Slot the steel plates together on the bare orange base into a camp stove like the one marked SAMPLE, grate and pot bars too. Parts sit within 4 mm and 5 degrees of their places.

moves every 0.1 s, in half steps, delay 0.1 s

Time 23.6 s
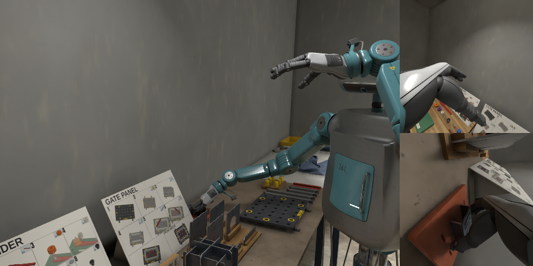C510 R497665650437571532454499411077t515501624i521593625m504593625e603606652 L560506485436549559576530558096t515512623i521394624m504394625e621549429

R500458500t500503500i500496500m500497500
R500440500496502500500t500509500i500491500m500492500
R499430498489504496500t500512500i500487500m500488500
R499430494483510490500t500512500i500487500m500488500
R498438490475514487500t500511500i500488500m500488500
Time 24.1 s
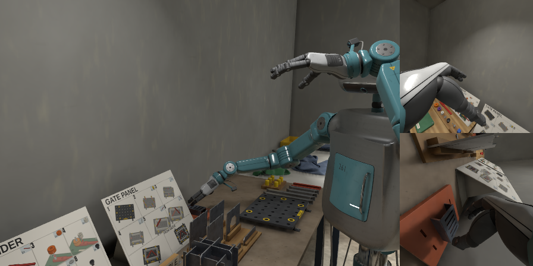C510 R497651650441575530450495413054t515512624i521580625m504581626e605599659 L560506485436549559576530558096t515512623i521394624m504394625e621549429

R497446488470518485500t500510500i500488500m500488500
R497452488469518483500t500509500i500488500m500487500
R497458484471518482500t500509500i500493500m500492500
R498462481471518482500t500509500i500495500m500494500
R499464478472518479500t500503499i500497499m500498499
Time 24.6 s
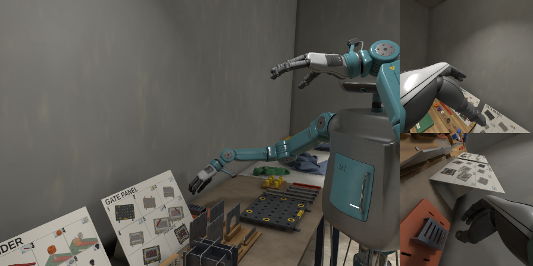C510 R497639645457589516435482426024t515526625i521565625m504566626e602594662 L560506485436549559576530558096t515512623i521394624m504394625e621549429

R499466477472518479500t501513496i500489497m500493498
R498468475472518479500t500503500i500499500m500499500
R498472475472518479500t500508498i500497499m500498499
R499474472473520479500t499495502i500505502m500502501
R497476468473520479500t500501500i500500501m500499500
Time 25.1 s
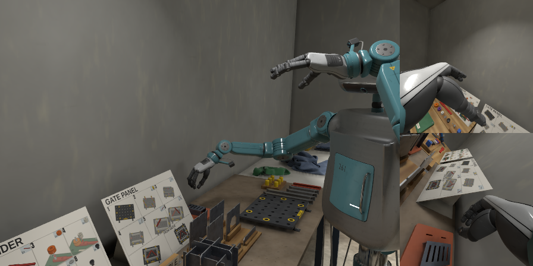C510 R497631638476597498420479443012t516534623i521560624m504562624e598592661 L560506485436549559576530558096t515512623i521394624m504394625e621549429

R498478466474520481500t501508498i500495499m500497499
R500480465474522481500t500498501i500502500m500501500
R500482463474522481500
R499484461474522481500i500505501
R500486459477524482500
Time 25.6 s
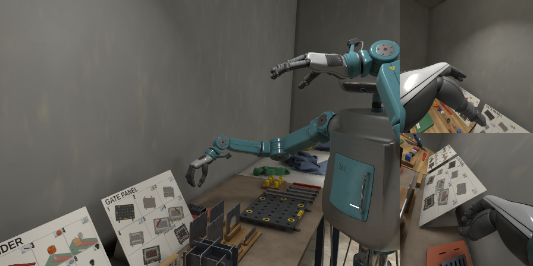C510 R498626628492597478408484465016t515531624i521563625m504563625e594592658 L560506485436549559576530558096t515512623i521394624m504394625e621549429

R503488455478526483500
R504488453477528486500
R503492451477528486500
R503494446476530491500
R503494442478532494500
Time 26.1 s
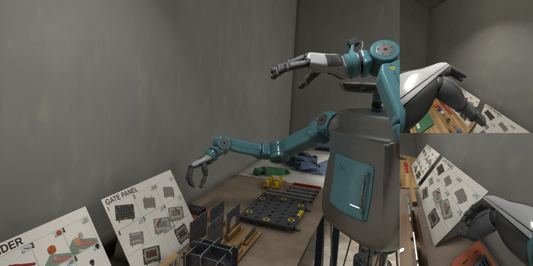C510 R499623614496591460401492492018t515531625i521563625m504563625e593595655 L560506485436549559576530558096t515512623i521394624m504394625e621549429

R505496441477532497500
R506500439478532501500
R507504436479532502500
R507504434479532507500
R507508436477532508500
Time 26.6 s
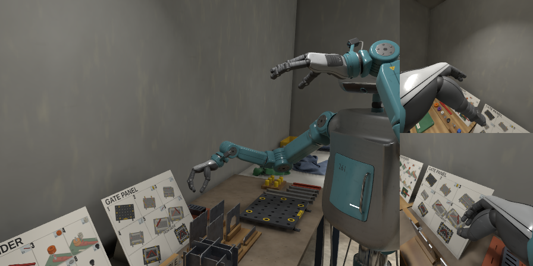C510 R500623598481582446403492522018t515531625i521563625m504563625e597605647 L560506485436549559576530558096t515512623i521394624m504394625e621549429

R509510435478532509500
R509512435476530510500
R507514436475528508500
R505516439475526507500
R506516443476522506500
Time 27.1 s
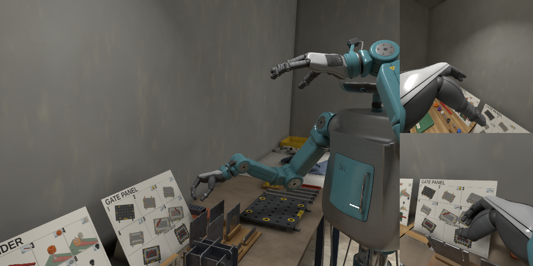C510 R501625580460567437413493549018t515531625i521563625m504563625e604620628 L560506485436549559576530558096t515512623i521394624m504394625e621549429

R506520447480518504500
R504522453486512502500
R503522466
R503516481498502501500
R501508493
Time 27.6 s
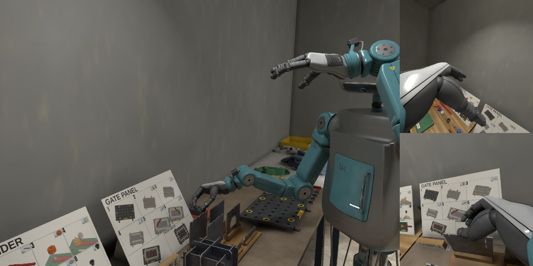C510 R502630570453559435418498557018t515531625i521563625m504563625e609625615 L560506485436549559576530558096t515512623i521394624m504394625e621549429

hold
hold
R498500501
hold
hold
hold
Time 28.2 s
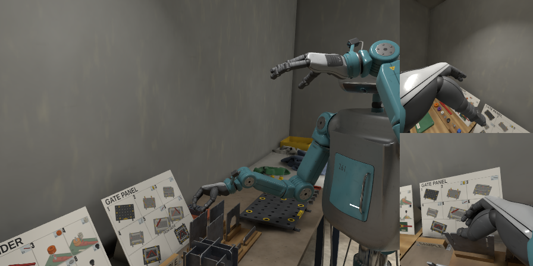C510 R501630570452559434418498557018t515531625i521563625m504563625e609625615 L560506485436549559576530558096t515512623i521394624m504394625e621549429

R500514500
R503530501e508502503
R503540501e510502502
R500540500e509502501
R499538498e504502505
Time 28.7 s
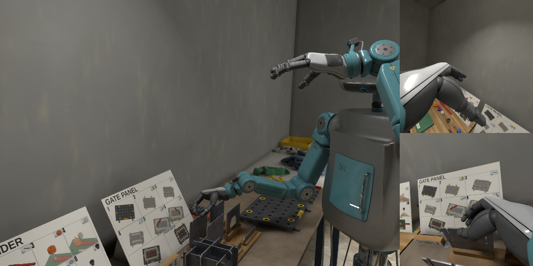C510 R502637570452559435418497557018t515531625i521563625m504563625e611625615 L560506485436549559576530558096t515512623i521394624m504394625e621549428

R500532500t500504500i500498500m500498500e503500507
R501522502t500506500i500496500m500496500e503500503
R500514500t500506500i500496500m500496500e502500499
Rt500505500i500495500m500496500e502502499
Rt500505500i500495500m500496500
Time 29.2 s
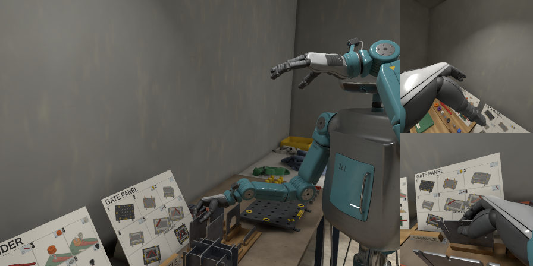C510 R502643570453559435418498557007t515537625i521559625m504559625e611625616 L560506485436549559576530558096t515512623i521394624m504394625e621549428

Rt500505500i500495500m500496500
Rt500505500i500495500m500495500
Rt500501500i500495500m501500500
Rt501514495i499493497m501497498
Rt503527488i499486493m501493496
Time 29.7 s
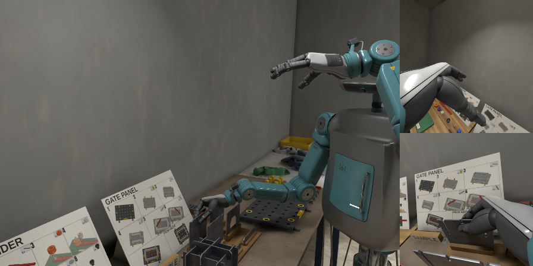C510 R502643570452559434418498557000t515540625i521554626m505556625e611626616 L560506485436549559576530558096t515512623i521394624m504394625e621549429

Rt505535480i498479488m500489494
Rt505533482
Rm500488494
hold
R501492502
R501482502
R500466500498500501500
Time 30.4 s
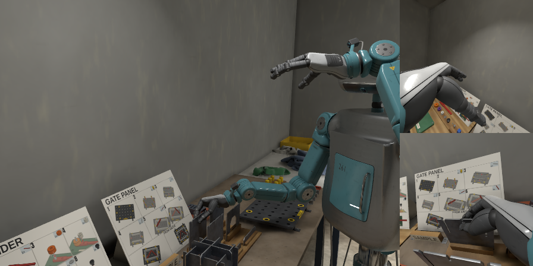C510 R502642570453559435418498557000t515543624i521554625m503555625e611625616 L560506485436549559576530558096t515512623i521394624m504394625e621549429

R500452500
R501438502
R502428504
R501414506e472488512
R499402513e463482516
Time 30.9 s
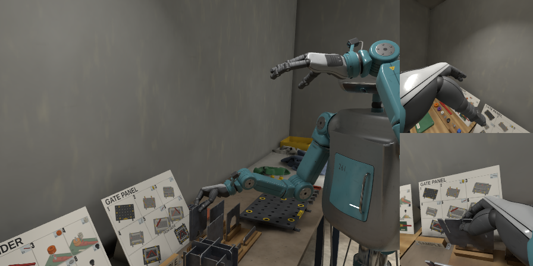C510 R502628570452558434418498557000t515543624i521554625m503555625e607624618 L560506485436549559576530558096t515512623i521394624m504394625e621549429

R501396522e460478519
R502396534e458474524
R502402549500504500500e462474529
R502412565500508500500e468474531
R503428573500518500500e478480525
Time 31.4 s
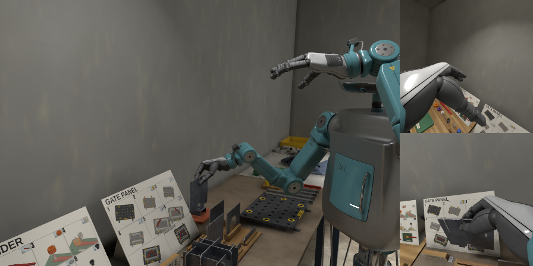C510 R502602579451559435419498559000t515543624i521554625m503555625e597618624 L560506485436549559576530558096t515512623i521394624m504394625e621549428

R504450576500528500500e488490514
R504470576500536500500e497498503
R504484576500538500500e503502501
R504494576500540500500e506504499
R504504576500540500500e509506501
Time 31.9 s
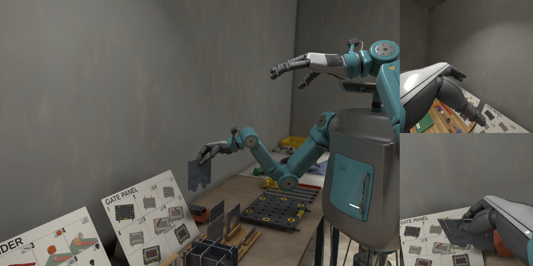C510 R502592600435559451439498579000t515543624i521554625m503555625e597617626 L560506485436549559576530558096t515512623i521394624m504394625e621549428

R504512575500538500500
R503518573500538500500
R503524573502538499500
R502528571502540499500
R503532568500540500500e509506496
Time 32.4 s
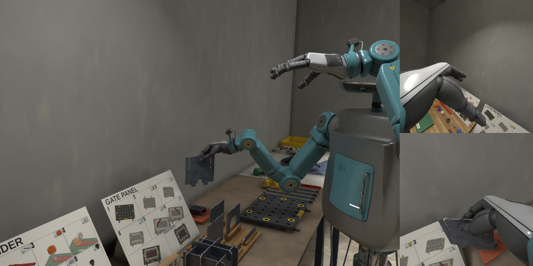C510 R502597621423559476469498595000t515543624i521554625m503555625e600619625 L560506485436549559576530558096t515512623i521394624m504394625e621549429

R502536566501538502500
R502540565500538500500
R503542562500538500500
R501544558500538500500
R501548558502538499500
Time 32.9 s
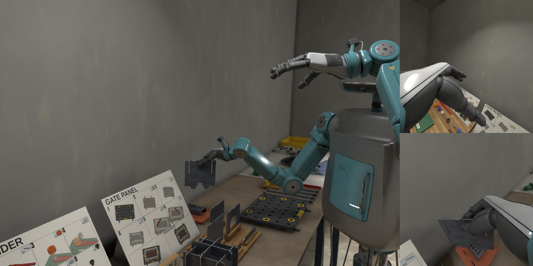C510 R503608639419559504504498600000t515543624i521554625m503555625e601620622 L560506486436549559576530558096t515512623i521394624m504394625e621549429

R499550555500540500500e489496489
R500554552500540500500
R499556548500538500500
R500560546500538500500
R499560538500534500500t507532483i498478488
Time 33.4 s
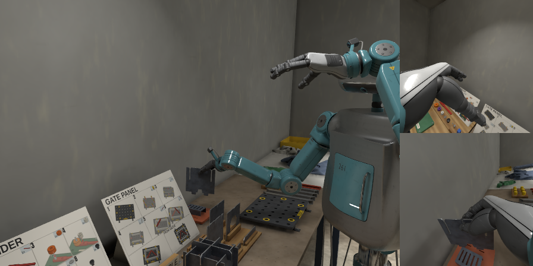C510 R502622654426559532538498592000t515543624i521554625m503555625e596618618 L560506486436549559576530558096t515512623i521394624m504394625e621549428

R500558530502530499500
R501550522500522500500
R501540513500514500500
R501528506
R501516502500502500500
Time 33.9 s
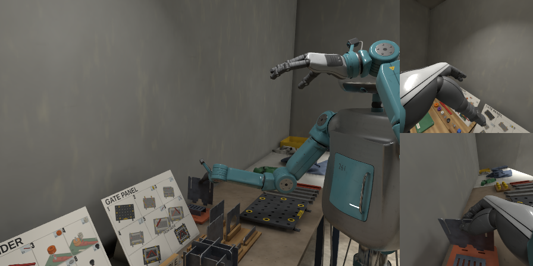C510 R502636661434558547557498582000t515543624i521554625m503555625e592616616 L560506486436549559576530558096t515512623i521394624m504394625e621549428

R503508501
R502508499
R500506500
hold
hold
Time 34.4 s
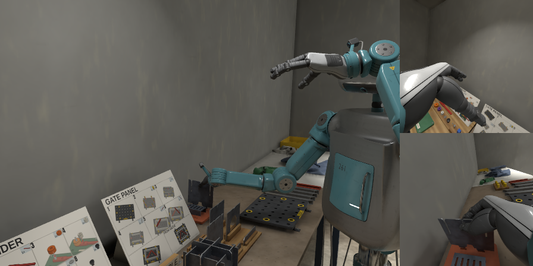C510 R502639662434558547557498582000t515543624i521554625m503555625e591616615 L560506486436549559576530558096t515512623i521394624m504394625e621549428

hold
hold
hold
R503500501499498498500
R503502501498496496500
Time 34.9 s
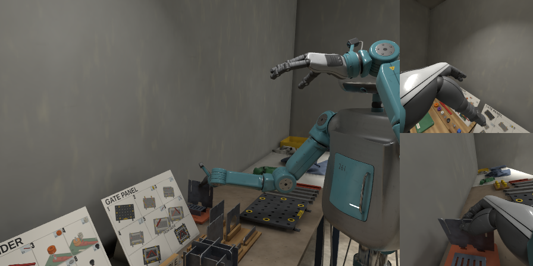C510 R502639662434559547557498582000t515543624i521554625m503555625e592616616 L560506486436549559576530558096t515512623i521394624m504394625e621549428

R503508501499496498500
R501512502
R500514500499498498500
R499510498501498497500
R498508494506500498500
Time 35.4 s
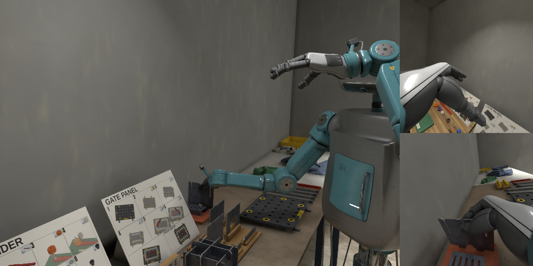C510 R503642662434560545555497584000t515543624i521554625m503555625e592616616 L560506486436549559576530558096t515512623i521394624m504394625e621549428

R497506493507500497500
R496504491507500497500
R498504490507500497500
R499504492506500498500
hold
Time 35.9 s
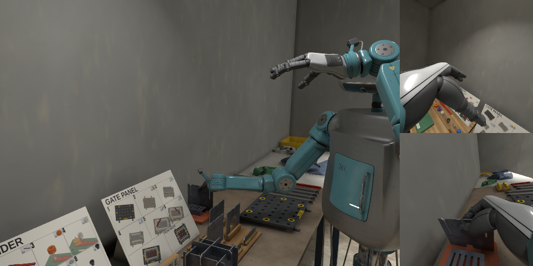C510 R502644660436559549554491583000t515542624i521554625m503555625e591615615 L560506486436549559576530558096t515512623i521394624m504394625e621549428

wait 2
R500502500t503517493i499488495m501494497
R500500500t499500500i500499500m500499500
Rt500499500i500501500m500501500
Rt500499500i500502500m500502500
Rt501499499i500502499m500502499
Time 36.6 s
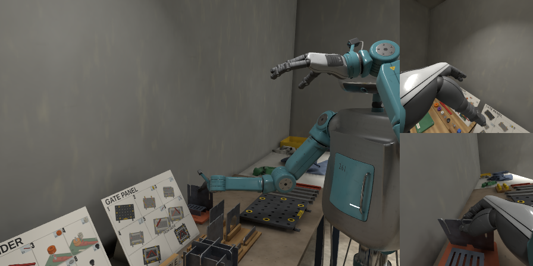C510 R502644660436559549554490583001t515540625i520556625m503557625e591615615 L560506485436549559576530558096t515512623i521394624m504394625e621549428

R500500500502500499500t501498500i500502500m500503500
Rt500490499i500508500m500508500
R500500500t500491500m500506501
Ri501504500m500503500
hold
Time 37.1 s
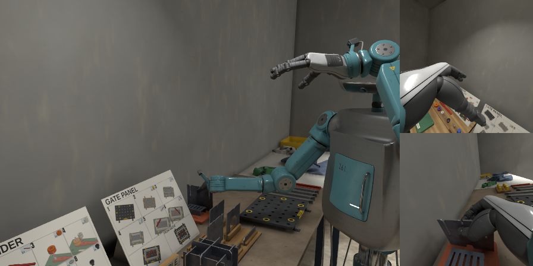C510 R502644660436559549554489583018t515531624i521563625m503564625e590615615 L560506485436549559576530558096t515512623i521394624m504394625e621549428

Rm501500500
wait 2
R500480500
R499460498
R500444496
R503438488500498500500e505502507
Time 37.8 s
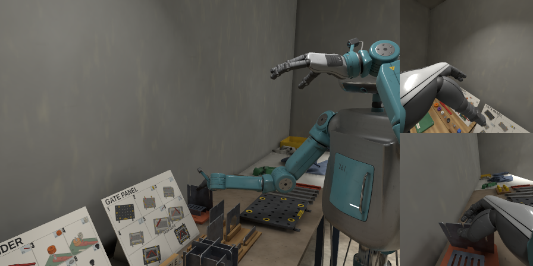C510 R502639660436559549554489583018t515530624i521563625m504563625e591615615 L560506485436549559576530558096t515512623i521394624m504394625e621549428

R509446461499488503500
R514462435499476503500
R515476424502468504500
R515484424503464507500
R516490426505462507500
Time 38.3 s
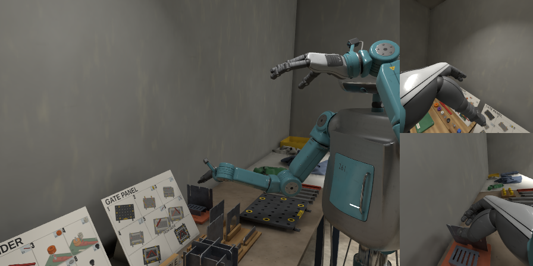C510 R504627646427557537539490592018t515530624i521563625m504563625e601621614 L560506485436549559576530558096t515512623i521394624m504394625e621549428

R514494426505462507500e555522516
R514494426505462507500
R514496426505460507500
R513498425504460505500
R513498425503462503500
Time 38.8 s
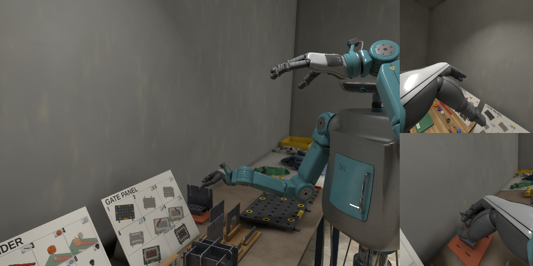C510 R508625625415552511505487599018t515530624i521563625m504563625e614626618 L560506485436549559576530558096t515512623i521394624m504394625e621549428

R512498425503462501500e529504522
R512498425502462499500e524500525
R512500425501460497500e518500523
R512500425500460496500e513498520
R512502427499462494500e505496522
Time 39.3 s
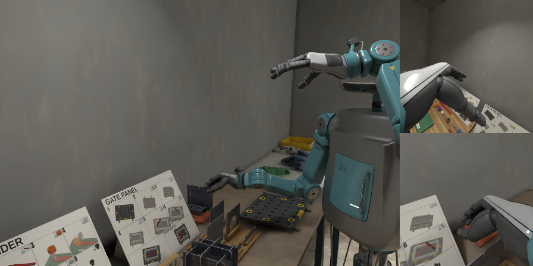C510 R511625604417552482471486594018t515530624i521563625m504563625e620626623 L560506485436549559576530558096t515512623i521394624m504394625e621549428

R511500428499462492500
R510502426498462490500
R510502426496462491500
R508504427496462491500e483490520
R509506429496462491500e477488523
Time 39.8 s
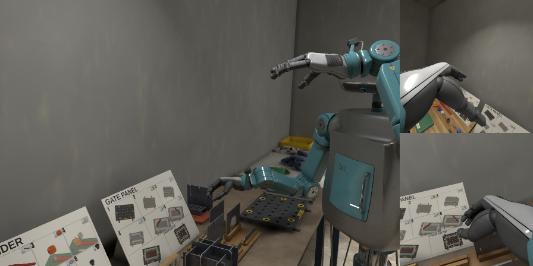C510 R515626584432557455440491579018t515530624i521563625m504563625e618625627 L560506485436549559576530558096t515512623i521394624m504394625e621549428

R508508431494464492500e477490517
R508510433495468493500e480492509
R508510438496474495500
R508512447497482497500
R504514463
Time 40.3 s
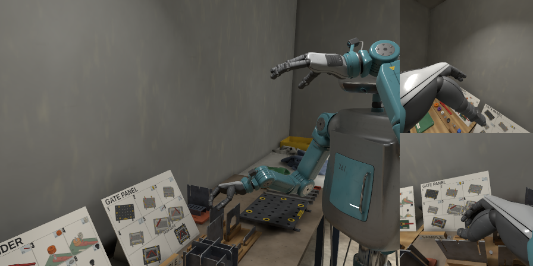C510 R517628565451559436420497559018t515530624i521563625m504563625e613623628 L560506485436549559576530558096t515512623i521394624m504394625e621549428

R503512481500496500500
R501506493
R501502497500500500500
hold
hold
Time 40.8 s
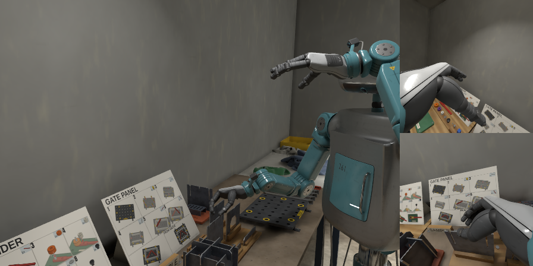C510 R518630561453559434418498557018t515530624i521563625m504563625e613624626 L560506486436549559576530558096t515512623i521394624m504394625e621549428

hold
hold
R497514503
R495528504
R497538503
R498542501
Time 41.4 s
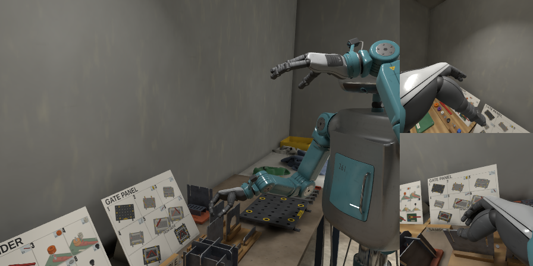C510 R517634562453559434418498557018t515530624i521563625m504563625e615624626 L560506485436549559576530558096t515512623i521394624m504394625e621549428

R500540500
R500532500t500502500i500498500m500498500e506502498
R500522500t500504500i500496500m500496500e503500501
R500514500t500504500i500496500m500495500e502500499
Rt500504500i500496500m500495500e501502497
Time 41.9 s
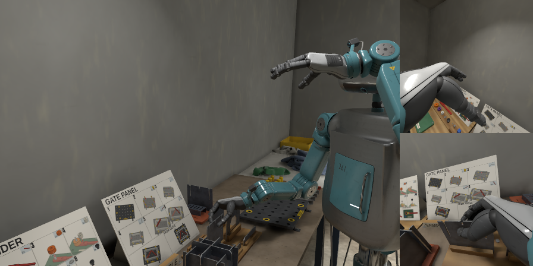C510 R517642562452559434418498557013t515533624i521560625m504561625e617625625 L560506485436549559576530558096t515512623i521394624m504394625e621549428

R500502500t500504500i500496500m500495500
Rt500504500i500496500m500495500
Rt500504500i500495500m500495500
R500500500t500504500i500495500m500495500
Rt500500499i500498500m500499500
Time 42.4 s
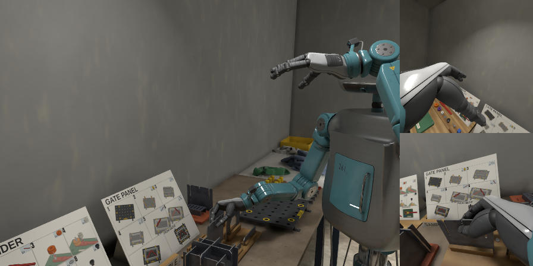C510 R517643562452559434418498557001t515538624i521554625m504554626e617625625 L560506485436549559576530558096t515512623i521394624m504394625e621549429

Rt501512495i499493496m500496497
Rt503525489i498486493m500492495
Rt504533484i498481490m500489494
Rt504531484
hold
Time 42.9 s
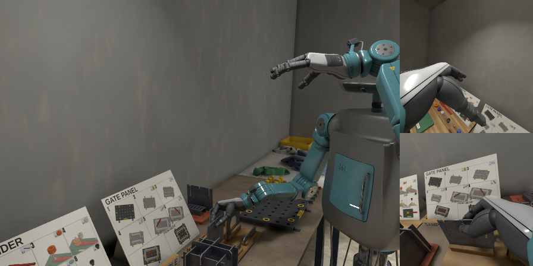C510 R517643562452559434418498557000t515541623i520552624m503553625e617625625 L560506485436549559576530558096t515512623i521394624m504394625e621549428

R500494500m502488494
R500480500
R500464500
R500450500
R501436502500504500500e480492504
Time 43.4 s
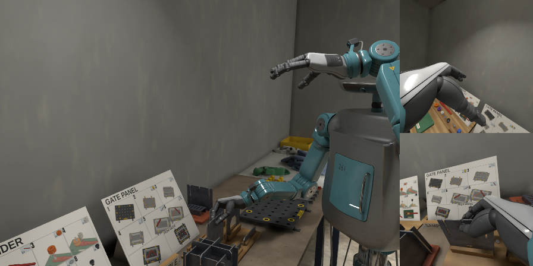C510 R517638562452559434418498557000t514541623i521552625m502553625e615625625 L560506485436549559576530558096t515512623i521394624m504394625e621549429

R501424502500506500500
R500412504500512500500
R499400509500520500500
R497390514500528500500e455494452
R493388520500532500500e444488446
